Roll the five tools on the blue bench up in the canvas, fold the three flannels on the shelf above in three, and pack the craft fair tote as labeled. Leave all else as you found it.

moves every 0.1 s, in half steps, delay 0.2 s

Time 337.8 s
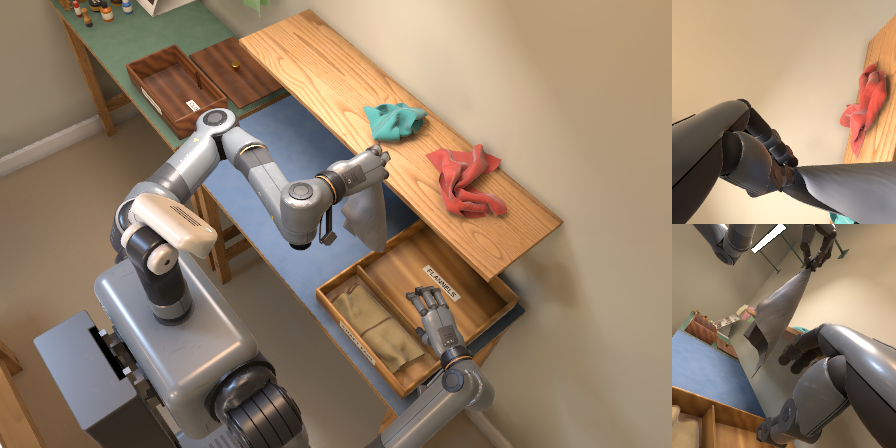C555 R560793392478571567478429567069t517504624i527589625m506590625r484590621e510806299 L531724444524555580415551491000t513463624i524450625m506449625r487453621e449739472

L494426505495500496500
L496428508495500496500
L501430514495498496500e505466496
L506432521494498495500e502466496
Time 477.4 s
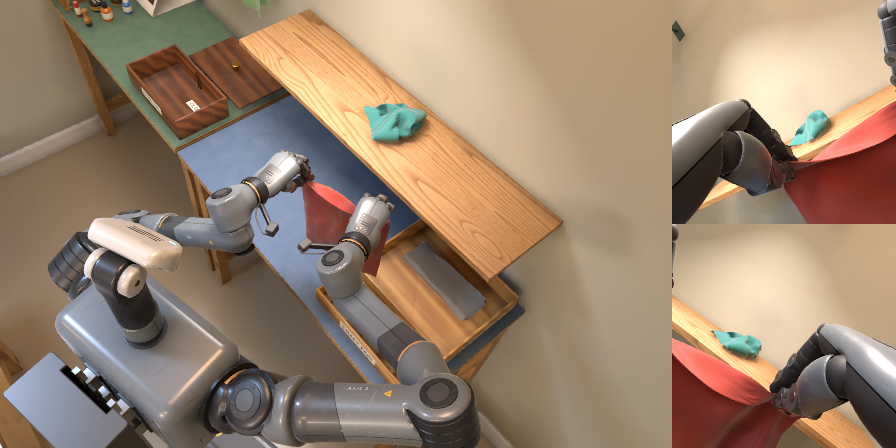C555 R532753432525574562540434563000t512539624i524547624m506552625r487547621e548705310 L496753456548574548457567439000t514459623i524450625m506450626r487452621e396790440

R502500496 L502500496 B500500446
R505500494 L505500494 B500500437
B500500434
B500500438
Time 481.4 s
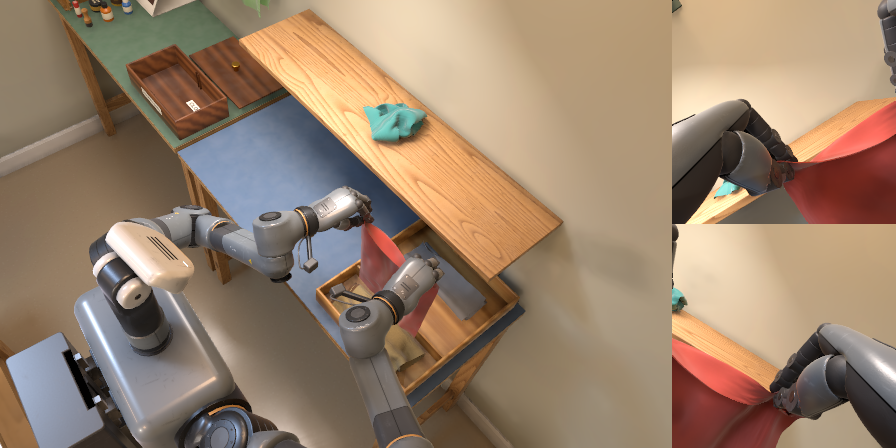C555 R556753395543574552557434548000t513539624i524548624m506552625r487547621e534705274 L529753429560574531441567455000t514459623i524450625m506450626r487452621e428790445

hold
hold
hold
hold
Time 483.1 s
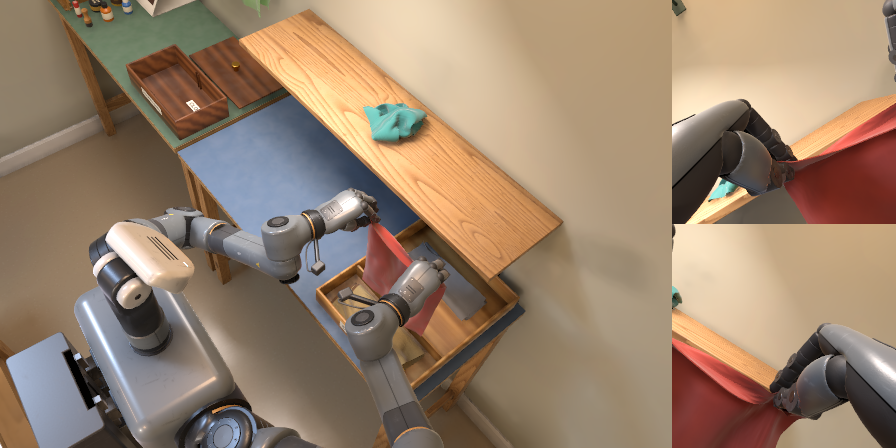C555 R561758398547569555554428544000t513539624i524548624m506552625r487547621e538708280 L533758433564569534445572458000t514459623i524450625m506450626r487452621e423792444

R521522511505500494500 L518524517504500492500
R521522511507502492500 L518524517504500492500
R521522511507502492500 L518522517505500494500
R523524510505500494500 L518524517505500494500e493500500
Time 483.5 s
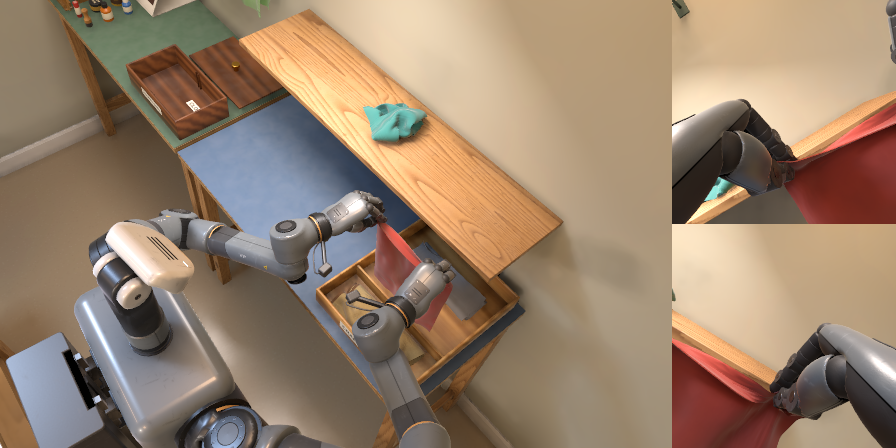C555 R566763401550564557550424541000t513539624i524548624m506552625r487547621e542713284 L538763437568564536449576461000t514459623i524450625m506450626r487452621e420793444

R523526510505500494500 L516526518505500494500
R519530508505502494500 L514530515505500494500
R515532506505502494500e512538513 L511534514504498492500
R514534505505500494500 L508534511504498492500
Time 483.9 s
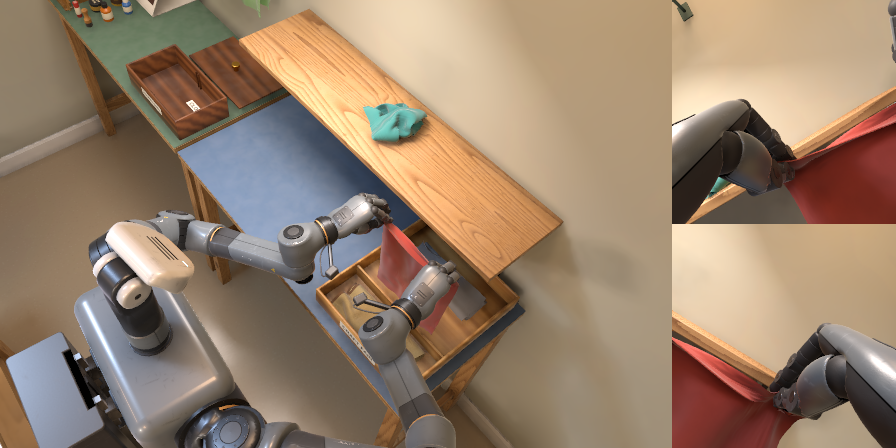C555 R570768404554559560546420537000t513539624i524548624m506552625r487547621e544717289 L542768440571559538452580464000t514459623i524450625m506450626r487452621e418794443

R512536503504500495500 L509534508504500495500
R511534504504500495500 L509534508504500495500
R512532506505500496500 L507532510504500495500
R513528508505502496500 L508530511504500495500
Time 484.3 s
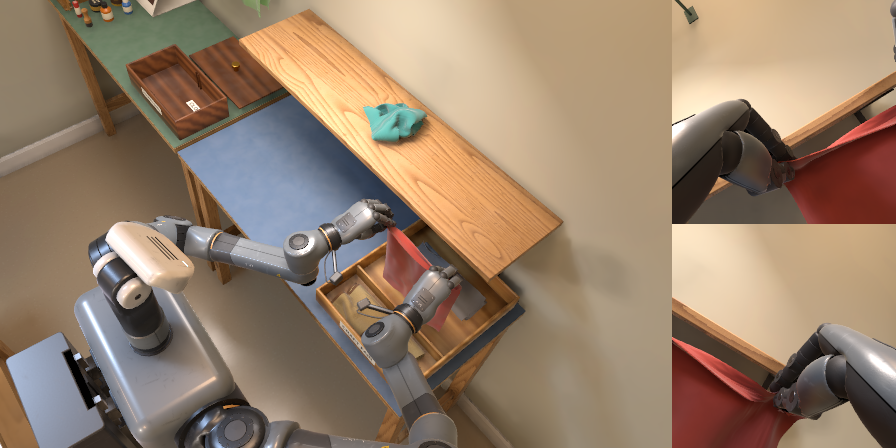C555 R573777406557554562543416534000t513538624i524548624m506552625r487547621e547726294 L545777442574554540457584466000t514459623i524450625m506449626r487452621e416797440

R516526508504502495500 L511526514504498495500
R517522510502500496500 L514520515e507498502
R518516511502500496500 L516516515503500498500
R521516511e503508520 L518516517503500498500
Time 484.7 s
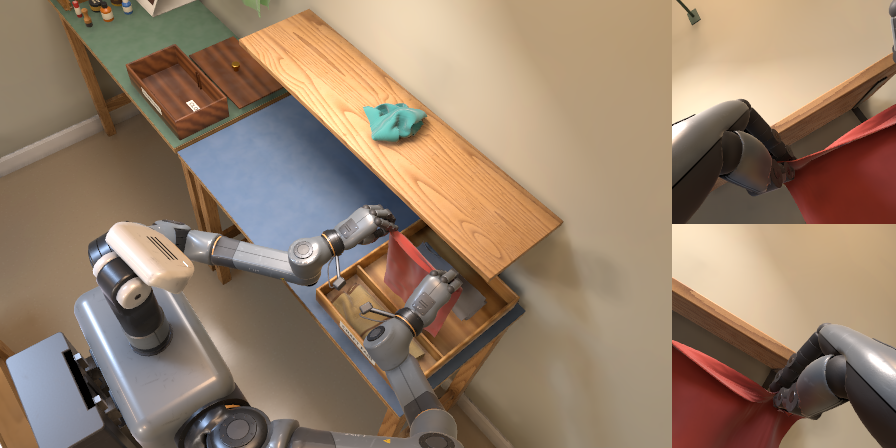C555 R576783409559550564540414531000t513538624i524548624m506552625r487547621e548731298 L547783445576551541460586468000t514459623i524450625m506449626r487452621e417798439

R521516511503500498500e503506523 L516516518502500496500
R517514510503500498500e502508519 L515512516502500496500
R513512508e500512510 L512510513
R511506504500502497500 L507504510502498499500
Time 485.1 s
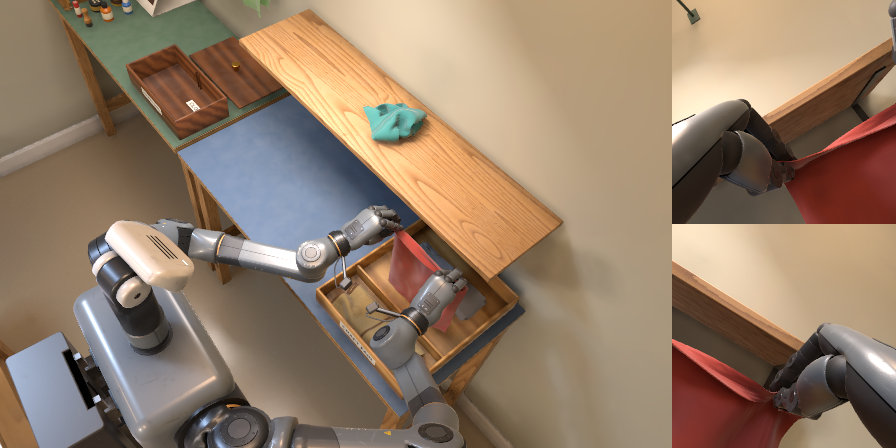C555 R579785411559548565539413530000t513538624i524548624m506552625r487547621e549732302 L551786447577548542461587470000t514459623i524450625m506449626r487452621e418796439

hold
L500496503
R502498496
hold
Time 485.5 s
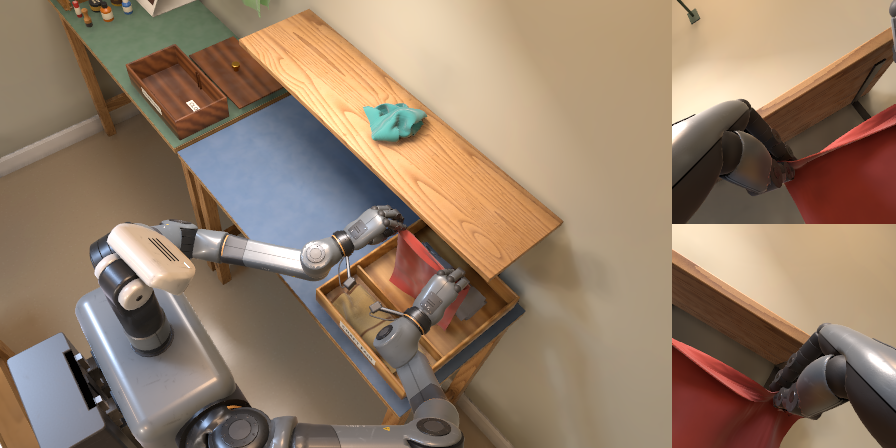C555 R581787413560547565538412529000t513538624i524548624m506552625r487547621e549734304 L553787449577547543462588471000t514459623i524451625m506450626r487452621e420798440

hold
hold
hold
hold
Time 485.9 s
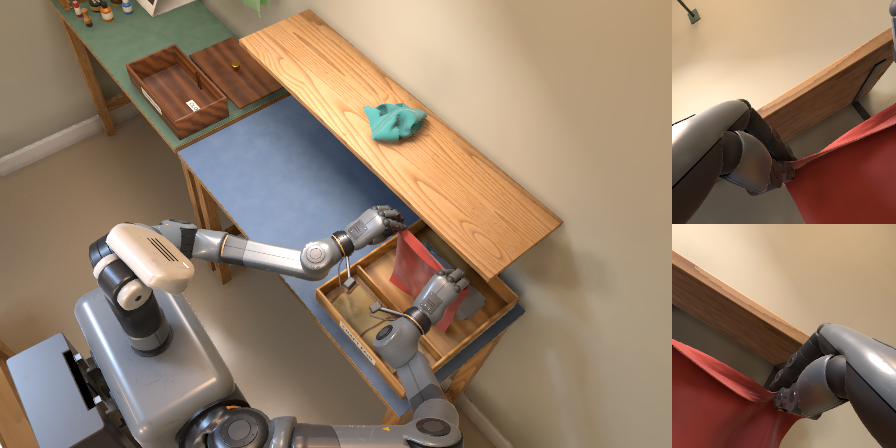C555 R581787413560547565538412529000t513538624i524548624m506552625r487547621e549734304 L553788449577547543462588471000t514459623i524451625m506450626r487452621e420798440

hold
hold
hold
hold
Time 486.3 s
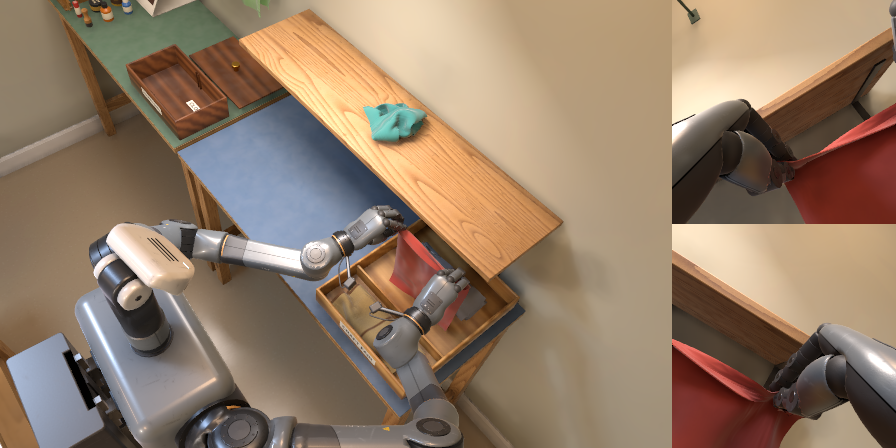C555 R581787413560547565538412529000t513538624i524548624m506552625r487547621e549734304 L553788449577547542462588471000t514459623i524451625m506450626r487452621e420798440

hold
hold
hold
hold
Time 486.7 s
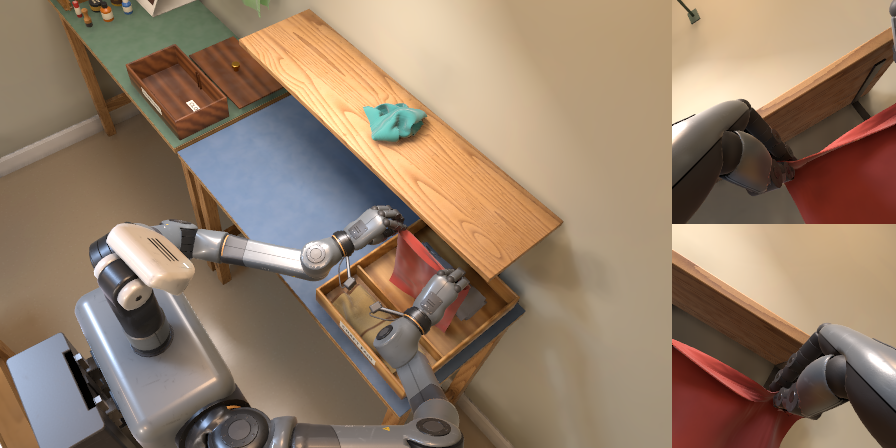C555 R581787413560547565538412529000t513538624i524548624m506552625r487547621e549734304 L553788449577547542462588471000t514459623i524451625m506450626r487452621e420798440

hold
hold
R498498494 L494496499
R494496492498500501500 L489494496
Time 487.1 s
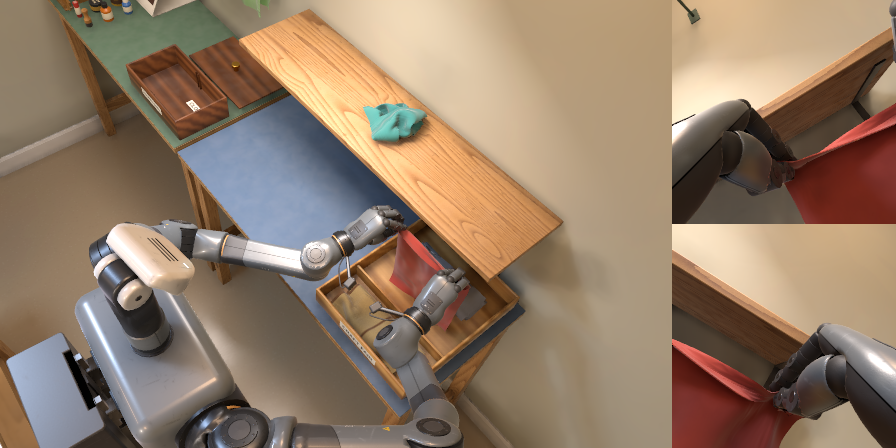C555 R581787413560547565538412529000t513538624i524548624m506552625r487547621e549734304 L553788449577547542462588471000t514459623i524451625m506450626r487452621e420798440

R488494487 L486492491
R484490485498500501500 L482492486498500501500
R481490485 L479492486497500502500
R481490485498500501500 L479490486e485496496
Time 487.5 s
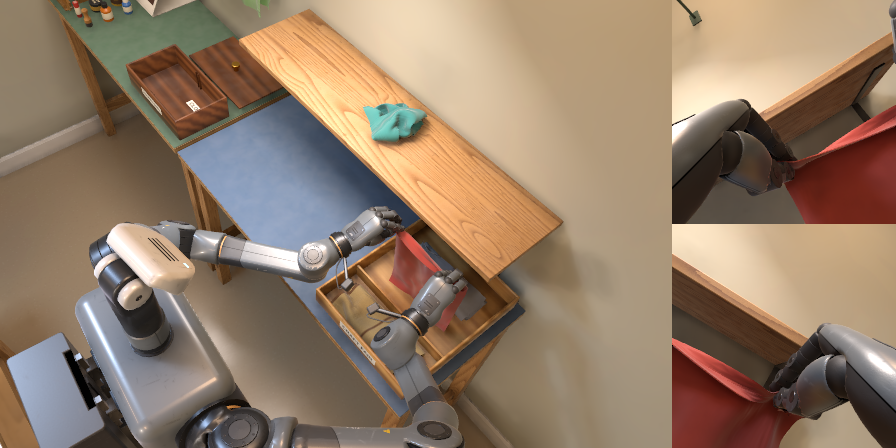C555 R579787411560548565538412529000t513538624i524548624m506552625r487547621e549734302 L551787447577547542462588471000t514459623i524451625m506450626r487452621e419798439

R481492485497500502500 L481490485498498501500
R482494486 L484494485
R487498490 L488498491500500503500
R494500495 L494498495
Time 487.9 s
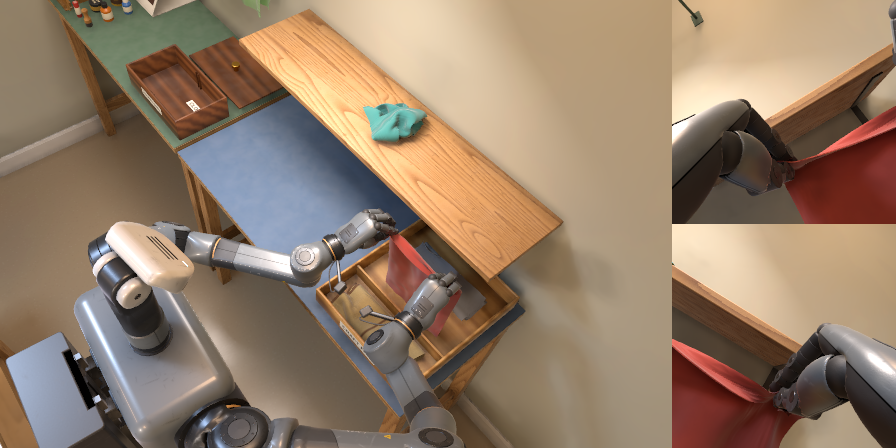C555 R574785408559550564540413531000t513538624i524548624m506552625r487547621e548731298 L546785443576549542461587469000t514459623i524451625m506450626r487452621e415799438

R497502500 L497502500500500500500
R502504503 L501504502
R508506507 L506506505
R512510509 L512508509502500499500
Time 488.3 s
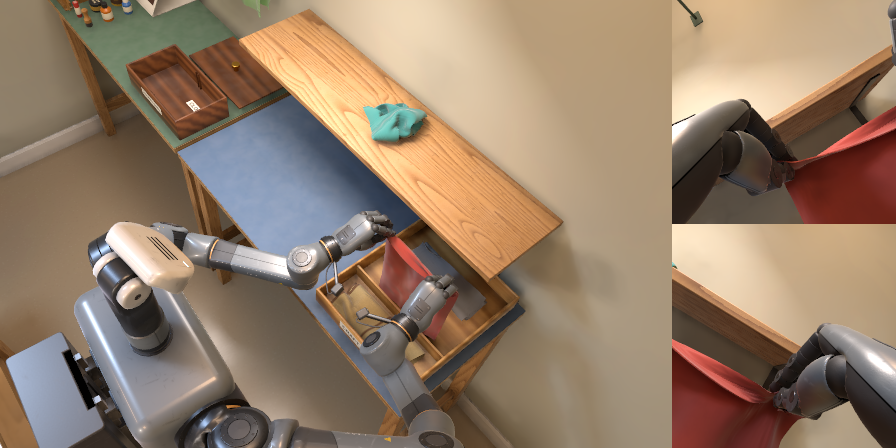C555 R573785407559550564540413531000t513538624i524548624m506552625r487547621e548732298 L545786443576550542460586469000t514459623i524451625m506449626r487452621e414799438

R517512512502500499500 L517512512
R519512515 L519514515502500499500
R520512517503500498500e503506520 L522514516500500497500
R519514515 L522514516500500497500
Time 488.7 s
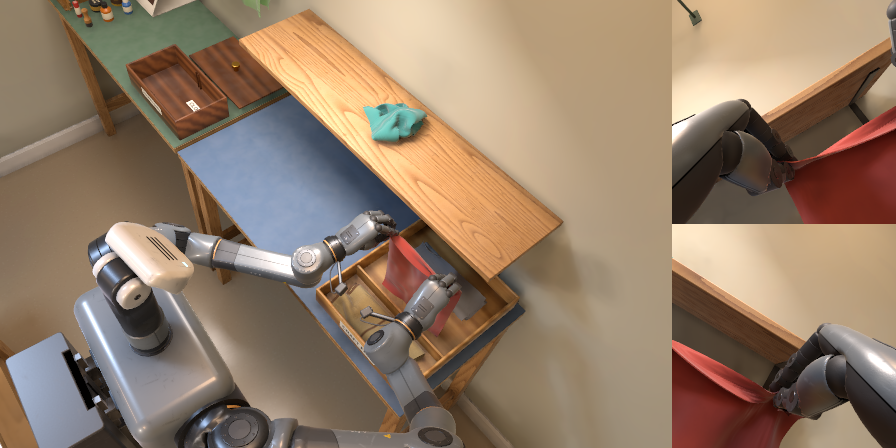C555 R577788410559549564539413530000t513538624i524548624m506552625r487547621e549734301 L549788445576549542461587470000t514459623i524451625m506450626r487452621e417799438

R522514516 L520514517
R523518517 L522516519
R525520519498500501500 L525520519500500503500
R525524519497500502500e499528508 L525524519498500504500
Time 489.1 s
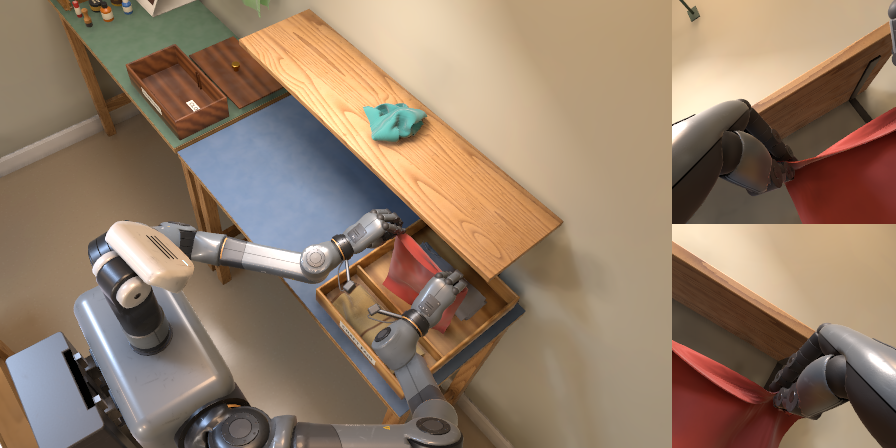C555 R582791414560547565538412529000t513538624i524547624m506552625r487547621e549737305 L554791449577548542463588470000t514459623i524451625m506450626r487452621e420798438

R525524519495500504500 L526524518498500504500
R525522516 L526524518498500504500
R525522519498500504500 L525524519498500504500
R526524521496500505500 L526524521496500505500e523490507
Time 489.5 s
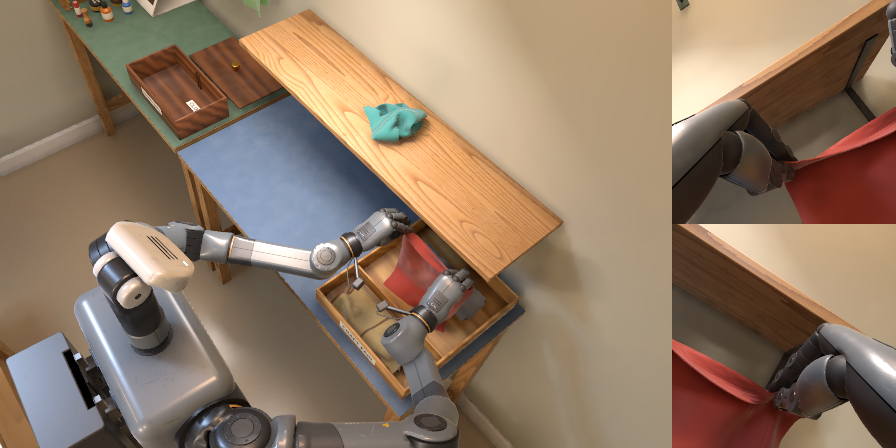C555 R586796417558550564540414531000t513538624i524548624m506552625r487547621e549741307 L558796453576550542460586469000t514459623i524451625m506449626r487452621e424797438

R527524522495500504500 L526526521496500505500
R526526521495500504500 L526524521496500505500
R523522517 L523522517
R520516513498500504500 L518518514498500504500
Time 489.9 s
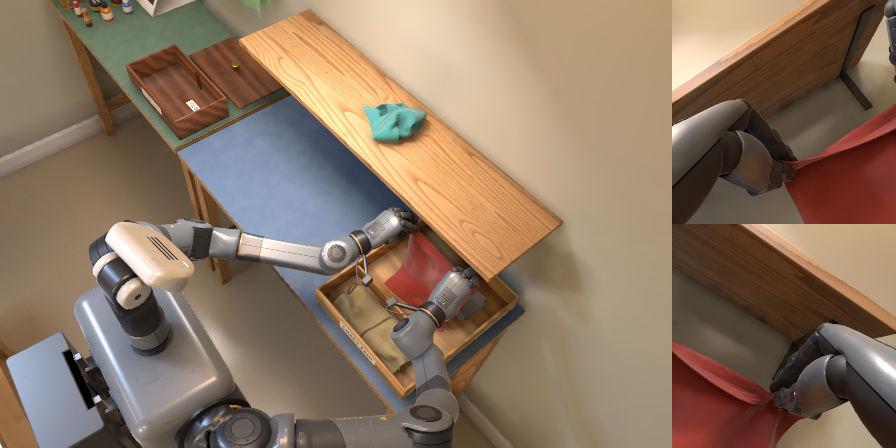C555 R592801422557553562542416534000t513538624i524548624m506552625r487547621e548744312 L564802457574554541458584467000t514459623i524451625m506449626r487452621e429796439

R512510509 L512510509
R505506504 L505506504
L501502502
hold
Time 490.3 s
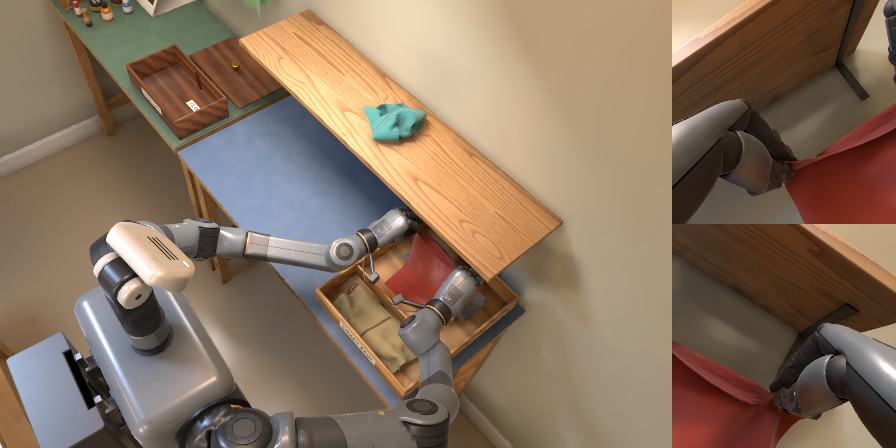C555 R596805425556556562544417535000t513538624i524548624m506552625r487547621e547747315 L568805460573556540456583465000t514458623i524451625m506449626r487452621e433794438

hold
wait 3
R494494495500498500500 L494494495
R487486490500496497500 L484486489500500497500
R480476483502492496500 L477478483
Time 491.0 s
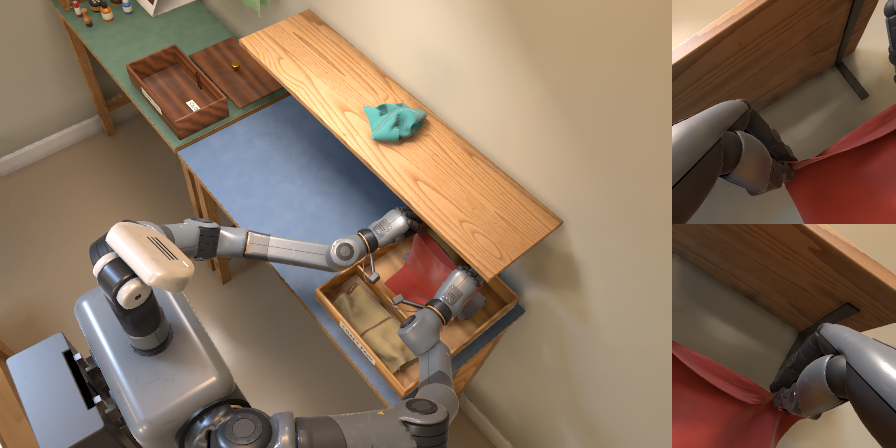C555 R595805424555556562544417535000t513538624i524548624m506552625r487547621e548747315 L567805460573556540456583466000t514458623i524451625m506449626r487452621e433795438

R475472477503488498500 L471472479502500496500
R469468473503486498500 L467468477502500496500
R468468471503484498500 L466466475504500495500
R469468473503484498500 L467466477
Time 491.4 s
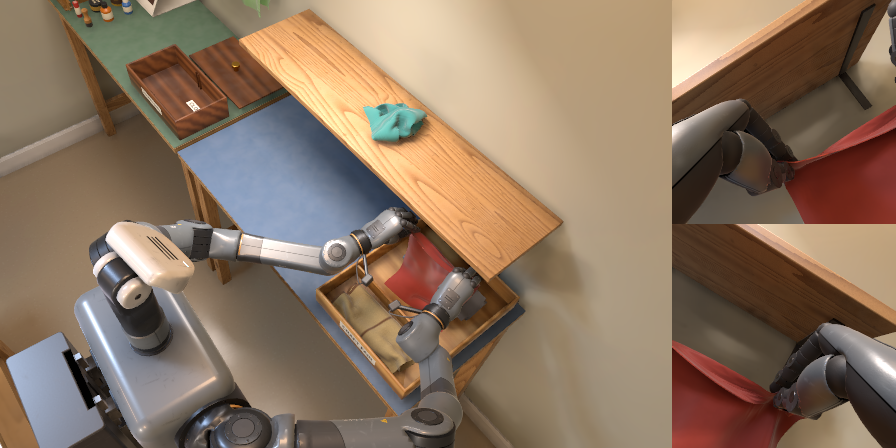C555 R591800421552554566540416536000t513538624i524547624m506552625r487547621e548744310 L563800456574554540458584466000t514459623i524451625m506449626r487452621e429796438

R471468475503486498500 L469466476503500498500
R471466475503490498500e499470468 L469468479503500498500e475500504
R471466475502492499500 L469468479e476500505
R471466475 L469468479e478502501
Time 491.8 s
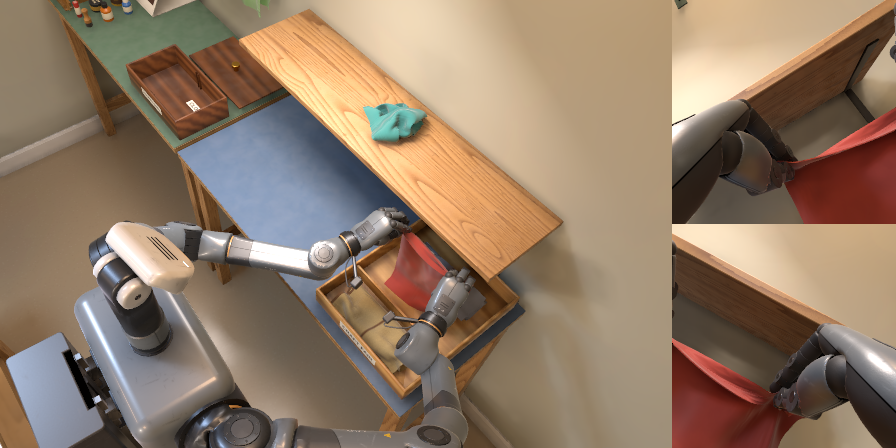C555 R584793415546551572535414538000t513538624i524547624m506552625r487547621e549738302 L556793451576551541459586468000t514459623i524451625m506449626r487452621e423798438

R471466475500498500500 L467466477e480502500
R471464475 L467464477498498501500e480502500
R471464475498498501500 L467462477e483502500
R473464475497498502500 L471462479498500504500e487500502
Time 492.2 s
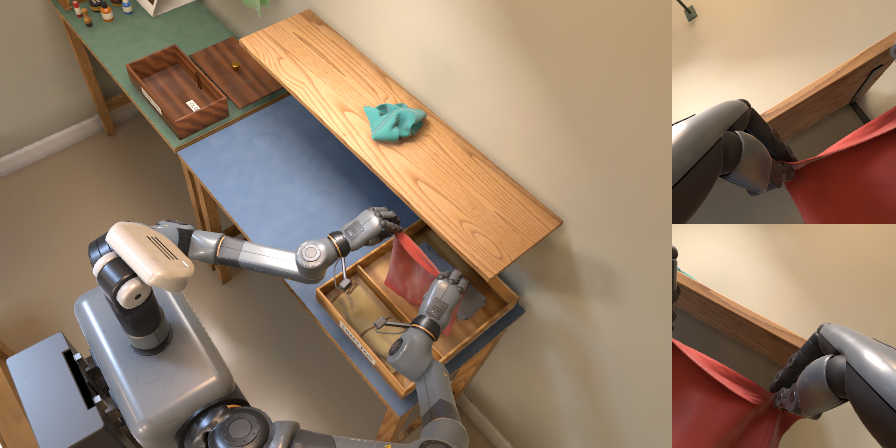C555 R576784410544551574533414539000t513538624i524547624m506552625r487547621e548731293 L548784445576551541460586468000t514458623i524451625m506450626r487452621e417798439

R476464478494500502500 L474464482496500505500e491498504
R478464481492500503500 L478464484496500505500e496496505
R482464483494500505500 L479464486496500505500e499494506
R482468483494500505500 L479466486495500506500
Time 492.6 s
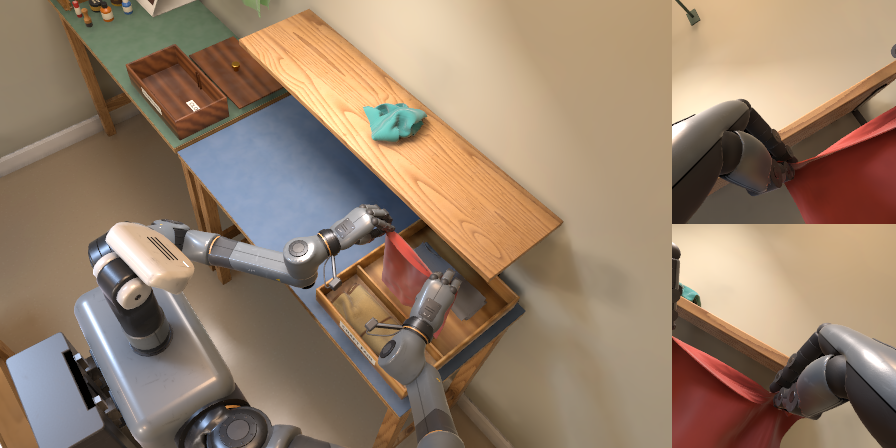C555 R571778405543554573535416542000t513539624i524547624m506552625r487547621e546726287 L543778441574554540457584467000t514458623i524451625m506449626r487452621e415798439

R482472483492500506500 L479472486494498509500
R481480482492500506500 L478480484496498508500
R480488480492500506500 L477486483496500508500
R479494479492500506500 L475494484494500509500
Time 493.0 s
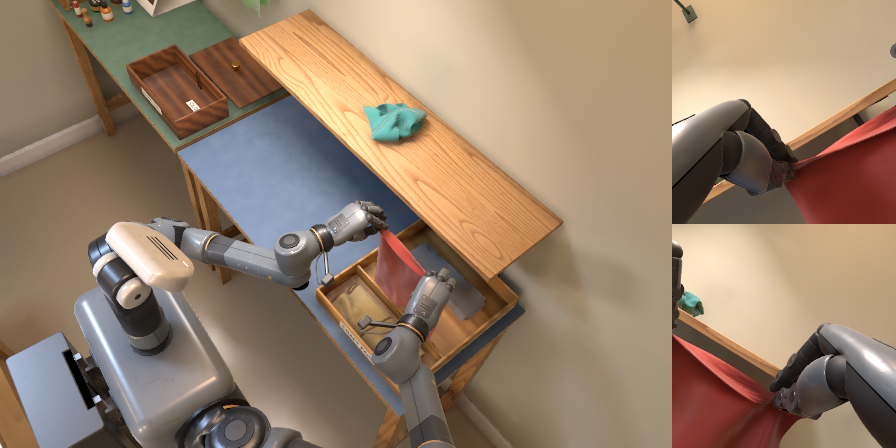C555 R566771402540559570538420546000t513539624i524547624m506552625r487547621e543721281 L539771438571559538453580463000t514458623i524451625m506449626r487452621e415797440

R477496480492500506500 L475496484494500509500
R481498482494500505500 L478498487495500506500
R486498485494500502500 L482498489496498505500
R493500490496500501500 L488498494498498504500e501498504
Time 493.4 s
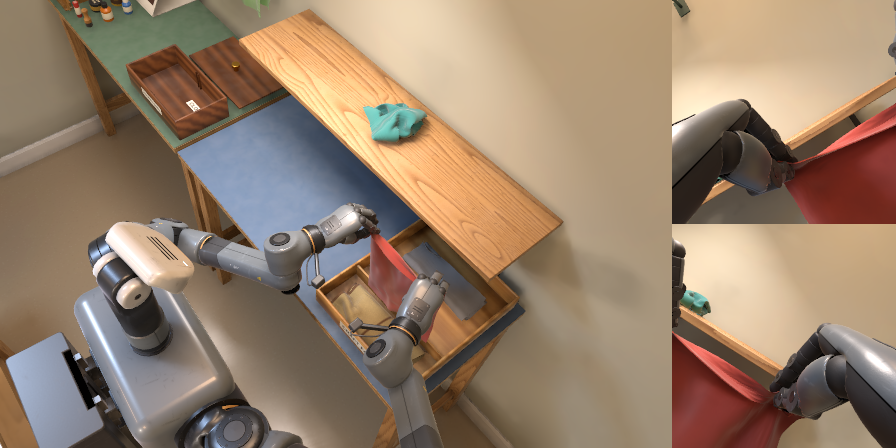C555 R561770398537564567541424550000t513539624i524548624m506552625r487547621e540719275 L534770433568565535448576461000t514458623i524451625m506449626r487452621e414797440

R498502494
R502502496498500501500 L498500501
hold
hold
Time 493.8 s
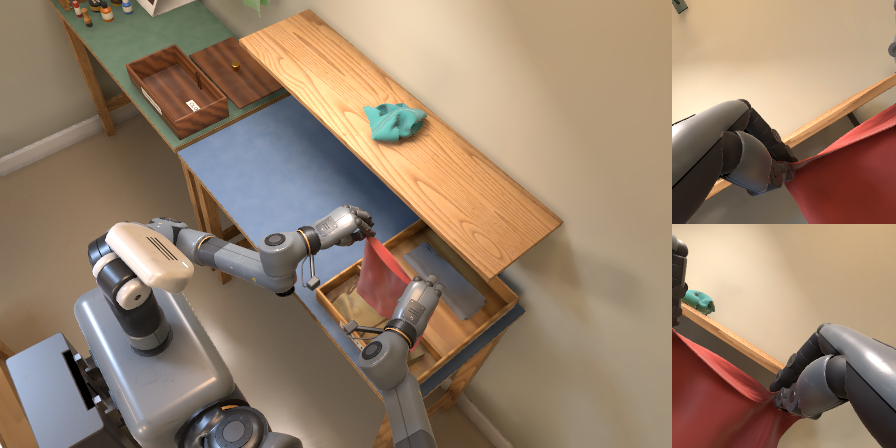C555 R559770396537566565542425552000t513539624i524548624m506552625r487547621e538718273 L531770432566567534446574459000t514458623i524450625m506449626r487452621e414797440

hold
R504500499
Re500492503
hold
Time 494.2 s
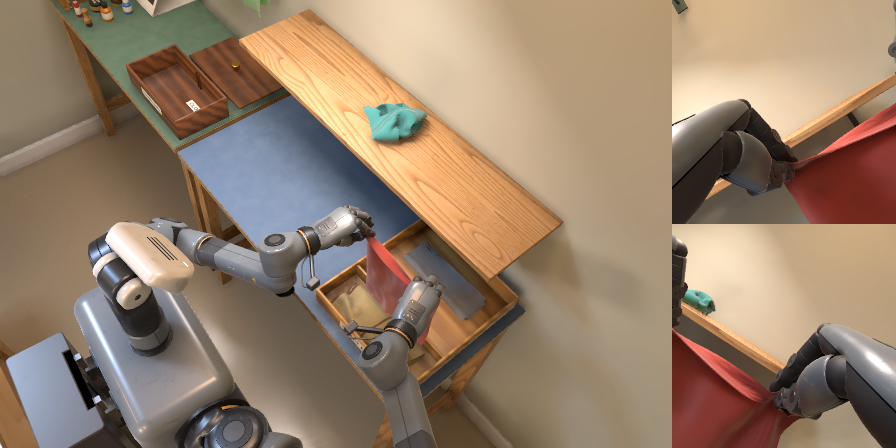C555 R559770396536566565542426552000t513539624i524548624m506552625r487547621e538718272 L531770432566567534446574459000t514458623i524450625m506449626r487452621e414797440

hold
hold
R503500498
hold
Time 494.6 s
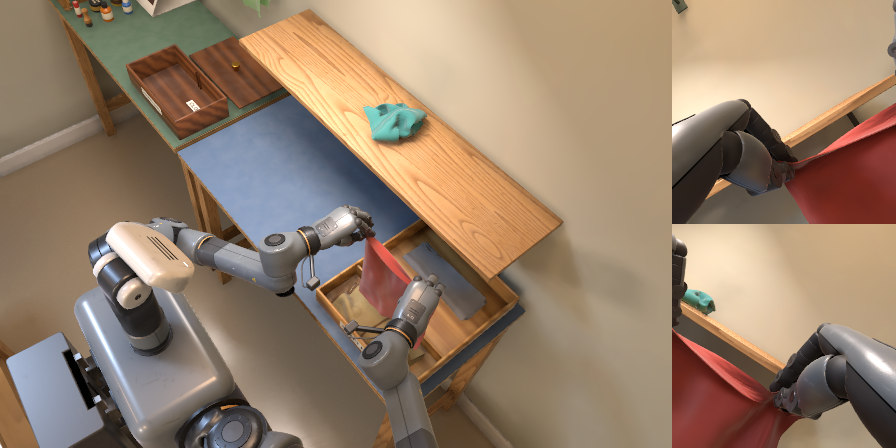C555 R559770396536566565542426552000t513539624i524548624m506552625r487547621e538717273 L531770432566567534446574459000t514458623i524450625m506449626r487452621e414797440

hold
hold
hold
hold
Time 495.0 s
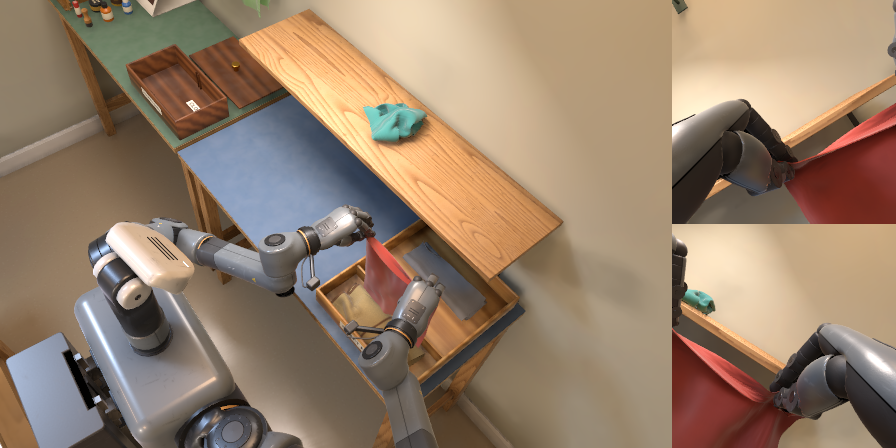C555 R559770396536567565542426552000t513539624i524548624m506552625r487547621e538717273 L531770432566567534446574459000t514458623i524450625m506449626r487452621e414797440

hold
hold
hold
hold
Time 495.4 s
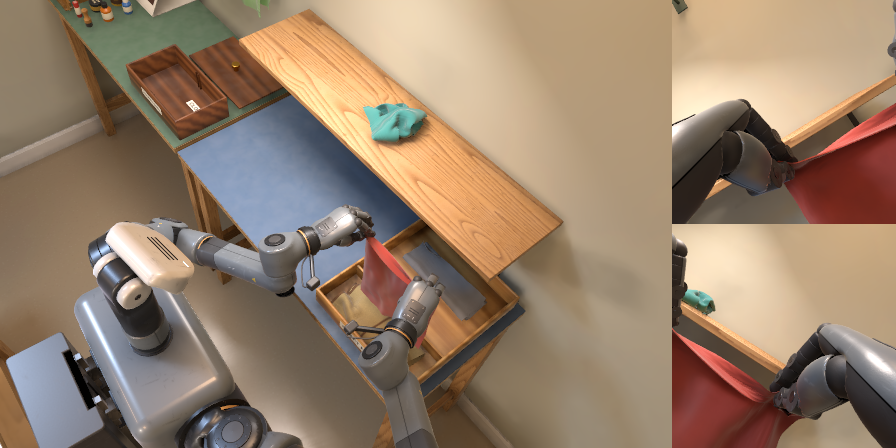C555 R559770396536566565542426552000t513539624i524548624m506552625r487547621e538717273 L531770432566567534446574459000t514458623i524450625m506449626r487452621e414797440

hold
hold
hold
hold
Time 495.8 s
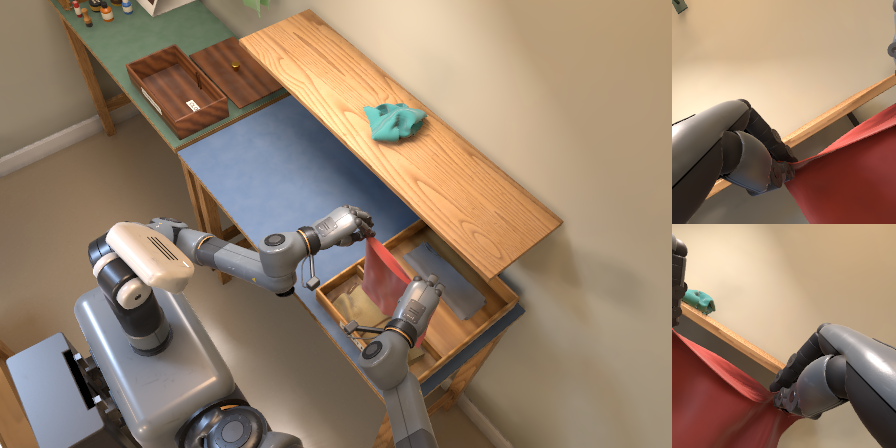C555 R559770396536566565542426552000t513539624i524548624m506552625r487547621e538717273 L531770432566567534446574459000t514458623i524450625m506449626r487452621e414797440

hold
hold
hold
hold
